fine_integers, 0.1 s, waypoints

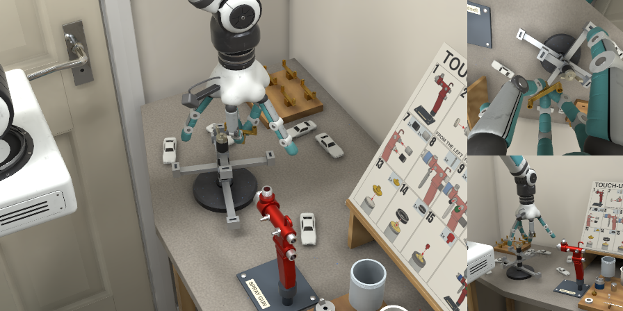R 474 -29 170, 1 1 -100, 63 77 1, 9, tips 0 -13 147, 90 -29 145, 7 10 146, -7 10 146, -98 -31 142. Base. Camera 68 -989 1030, 28 70 -66, 91 -41 -4
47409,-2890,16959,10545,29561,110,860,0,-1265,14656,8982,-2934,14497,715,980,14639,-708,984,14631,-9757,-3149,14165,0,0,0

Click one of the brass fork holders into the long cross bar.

44166,-7371,17223,9012,30092,-40,0,0,330,13704,8953,-2929,14511,291,-298,13934,-285,-194,13934,-10025,-3222,13925,53,18,0
